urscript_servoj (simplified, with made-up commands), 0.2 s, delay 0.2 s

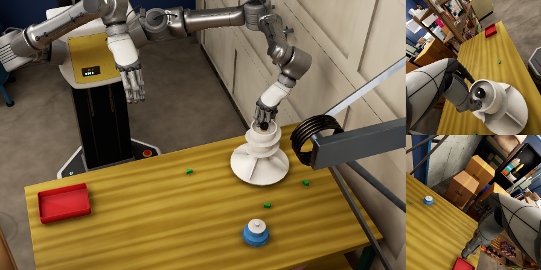R joints 118 39 -58 67 -100 102 -127, 615 12 527, 0 0 -100, 100 0 0, 104, tips 9 -10 133, 25 112 135, 7 113 135, -11 113 131. L joints 68 88 -54 89 128 -76 -52, 606 461 240, 0 0 -100, -36 93 0, 32, tips 13 -18 134, 16 -84 135, 6 -47 80, -11 -43 71. Torso joints 629. Base. Camera 1828 -244 1544, -66 26 -70, 35 94 1
right: servoj([2.0595, 0.6765, -1.0160, 1.1735, -1.7475, 1.7847, -2.2223])
right: rq_move(0)
right: set_thumb([0.009, -0.010, 0.133])
right: set_index([0.025, 0.112, 0.135])
right: set_middle([0.007, 0.113, 0.135])
right: set_ring([-0.011, 0.113, 0.131])
left: servoj([1.1809, 1.5345, -0.9389, 1.5451, 2.2305, -1.3254, -0.9093])
left: rq_move(177)
left: set_thumb([0.013, -0.018, 0.134])
left: set_index([0.016, -0.084, 0.135])
left: set_middle([0.006, -0.047, 0.080])
left: set_ring([-0.011, -0.043, 0.071])
set_torso([0.629])
set_base([0.000, 0.000, 0.0000])

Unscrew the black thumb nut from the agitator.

right: servoj([2.0594, 0.6758, -1.0162, 1.1726, -1.7477, 1.7845, -2.2228])
left: servoj([1.1571, 1.5418, -0.9503, 1.5767, 2.2064, -1.2739, -0.8696])
left: rq_move(200)
left: set_thumb([0.014, -0.024, 0.134])
left: set_index([0.017, -0.077, 0.135])
left: set_middle([0.006, -0.047, 0.081])
left: set_ring([-0.011, -0.043, 0.072])
set_base([0.000, 0.000, -0.0004])
